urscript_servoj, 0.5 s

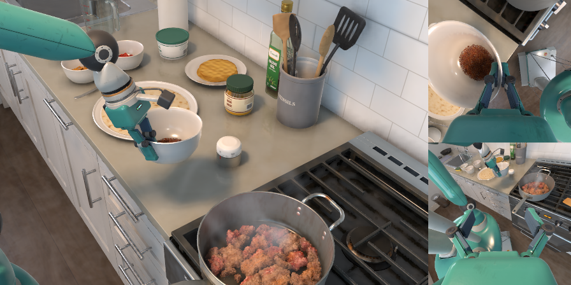R joints -9 -17 115 48 75 101, 293 -64 389, 5 92 -39, 98 -12 -16, 96. L joints 40 -16 120 -2 47 124, 318 437 171, 35 1 -94, -22 -97 -9, 5. Torso joints 560. Camera 558 -259 773, -13 77 -62, 99 17 1
servoj([-0.1485, -0.2937, 2.0085, 0.8302, 1.3175, 1.7605]) # right
rq_move(0) # right
servoj([0.6898, -0.2711, 2.0994, -0.0431, 0.8144, 2.1661]) # left
rq_move(242) # left
set_torso([0.560])

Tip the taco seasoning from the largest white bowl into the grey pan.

servoj([-0.1469, -0.2945, 2.0089, 0.8304, 1.3189, 1.7595]) # right
servoj([0.3675, -0.1959, 1.9398, 0.0284, 0.9984, 2.4768]) # left
rq_move(255) # left
